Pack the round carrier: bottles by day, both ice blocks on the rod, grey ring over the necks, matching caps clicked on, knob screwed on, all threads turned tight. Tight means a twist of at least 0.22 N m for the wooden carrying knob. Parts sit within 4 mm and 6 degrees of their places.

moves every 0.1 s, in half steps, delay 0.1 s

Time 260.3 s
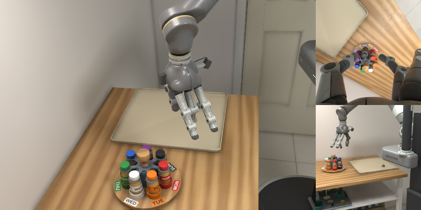C534 R506654463499600501545501410060t500458676i530624657m500541678r470622659e580539509

hold
hold
hold
hold
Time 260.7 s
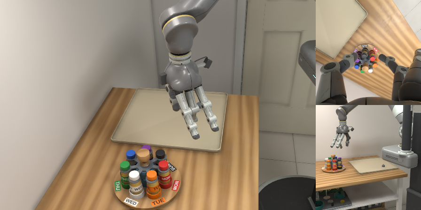C534 R506654463500600501545501410060t500458676i530624657m500541678r470622659e580539509

hold
hold
hold
hold
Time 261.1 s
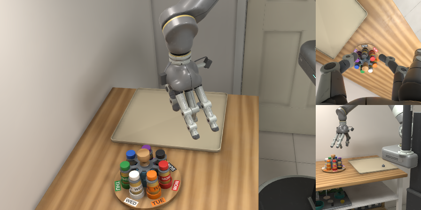C534 R506654463500600501545501410060t500458676i530624657m500541678r470622659e580539509

hold
hold
hold
hold
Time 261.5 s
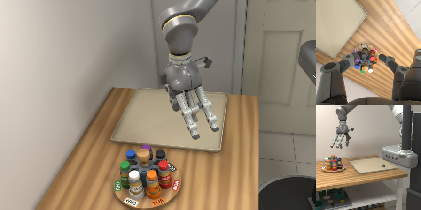C534 R506654463500600501545501410060t500458676i530624657m500541678r470622659e580539509

done
